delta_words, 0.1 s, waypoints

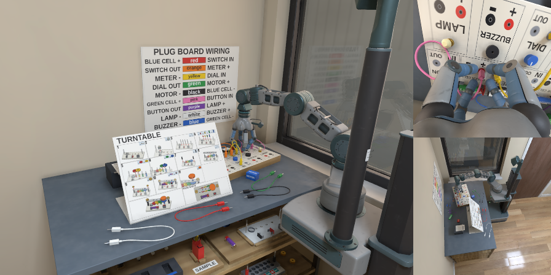R 192 542 1429, 0 100 0, -99 0 -11, 31, tips 0 -25 158, 25 0 157, 0 25 158, -28 0 158. Base. Camera 610, 1 33 94, 100 -2 0

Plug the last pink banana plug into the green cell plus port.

R up 27 away 1 tipaway 0 open 1t500500500i500500500m500500500r501500500 B500500500
